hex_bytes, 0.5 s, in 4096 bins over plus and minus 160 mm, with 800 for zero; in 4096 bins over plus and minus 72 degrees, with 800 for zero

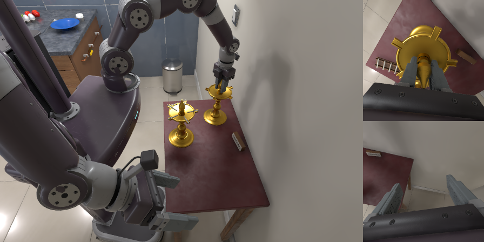R 1 416 150, 77 63 10, 34 -28 -90, 94. L 198 588 757, 0 100 0, 57 0 -82, 29. Base. Camera 795, 1 74 67, 100 -1 0

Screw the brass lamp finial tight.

8047FC8008008008000008048038028057FD7E18C3800800800
